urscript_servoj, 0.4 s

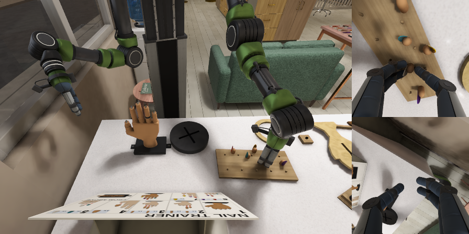R joints 59 -6 126 52 -99 120, 353 -450 173, 20 7 -98, -92 -33 -21, 25, tips 0 -22 146, 12 21 147, -12 21 147. L joints -5 44 34 -23 -100 -46, 671 193 34, 9 -11 -99, -62 77 -15, 16, tips 0 17 145, 12 -16 147, -12 -16 146. Torso joints 787. Camera 920 -194 584, -70 16 -69, 26 97 -3
servoj([1.0277, -0.1130, 2.2007, 0.8990, -1.7365, 2.0968]) # right
rq_move(203) # right
set_thumb([0.000, -0.022, 0.146]) # right
set_index([0.012, 0.021, 0.147]) # right
set_middle([-0.012, 0.021, 0.147]) # right
servoj([-0.0914, 0.7686, 0.5893, -0.3938, -1.7450, -0.7982]) # left
rq_move(222) # left
set_thumb([0.000, 0.017, 0.145]) # left
set_index([0.012, -0.016, 0.147]) # left
set_middle([-0.012, -0.016, 0.146]) # left
set_torso([0.787])

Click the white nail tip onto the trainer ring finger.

rq_move(237) # left
set_thumb([0.000, 0.016, 0.145]) # left
set_index([0.012, -0.012, 0.147]) # left
set_middle([-0.012, -0.010, 0.146]) # left
